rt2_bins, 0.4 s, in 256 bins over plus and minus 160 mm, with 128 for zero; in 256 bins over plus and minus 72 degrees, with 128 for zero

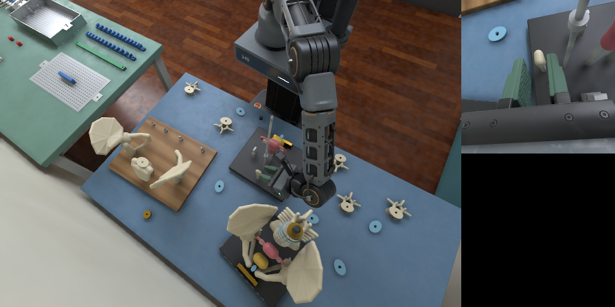R 462 268 123, 8 -82 -57, -100 -9 0, 23. Base. Camera 696 382 868, -26 -31 -91, -65 76 -7

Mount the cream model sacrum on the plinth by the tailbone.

0 133 133 135 137 128 130 84 128 128 128
